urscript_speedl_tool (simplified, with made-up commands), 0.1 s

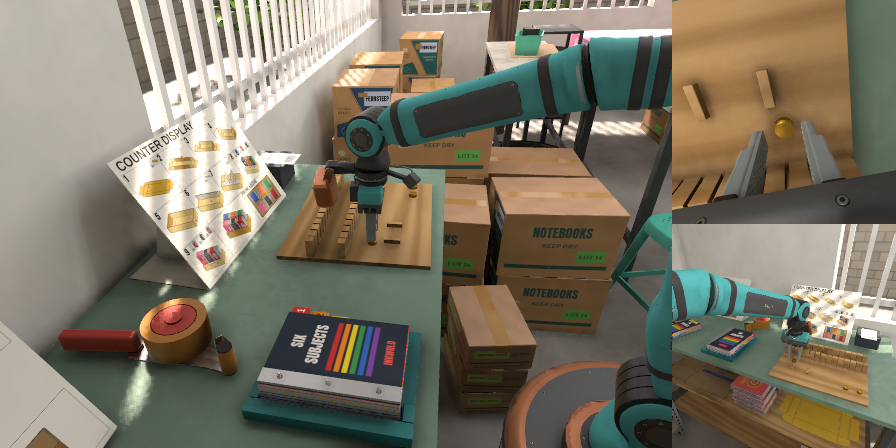R 53 505 823, 0 100 0, -16 0 -99, 34. Base. Camera 1369, -3 51 86, 100 5 0

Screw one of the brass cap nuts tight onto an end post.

speedl(in_tool([0.000, 0.002, 0.046, 0.00, 0.00, 0.00]), a=5)
rq_move(176)
set_base([0.000, 0.000, 0.00])
